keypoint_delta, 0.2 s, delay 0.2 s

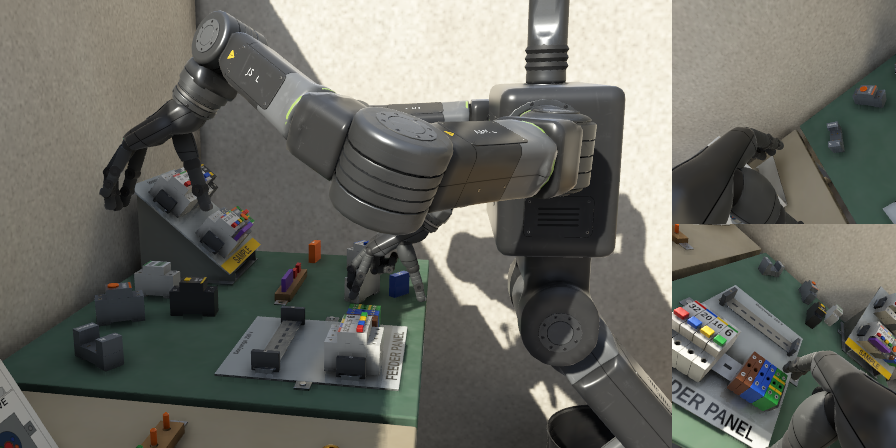R 92 380 1076, 0 100 0, -99 0 16, 96, tips 15 -12 123, 24 106 124, 6 104 125, -10 40 66, -21 39 60. L -228 174 852, 0 100 0, 99 0 -16, 96, tips 15 12 123, 21 -106 124, 4 -106 125, -13 -107 122, -28 -104 102. Base. Camera 458, 0 23 97, 100 -1 0

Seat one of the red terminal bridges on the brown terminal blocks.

R483493511494500500505500498t500510501i500495501m500496500r500499500l500501499 L500500500 B500500500
